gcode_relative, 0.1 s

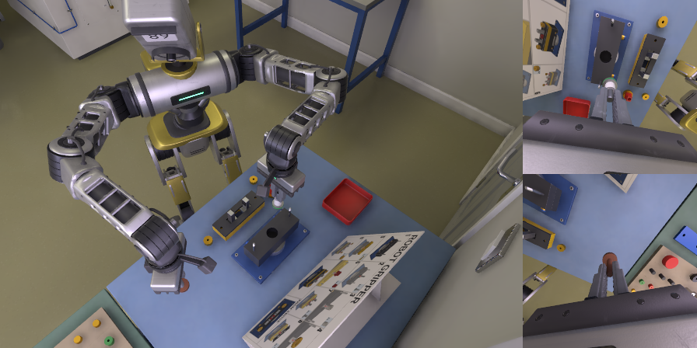R 579 -204 208, 0 0 -100, 90 -44 0, 11. L 480 97 207, -1 0 -100, -93 -36 1, 11. Base. Camera 887 -154 965, -52 26 -81, 44 90 0

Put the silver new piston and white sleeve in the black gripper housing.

T1 G91 G1 X2.4 Y-8.8 Z-6.1 A0.0 B0.0 C0.0 S6.1
T2 G91 G1 X7.6 Y-7.4 Z-14.3 A0.0 B0.0 C0.0 S6.2
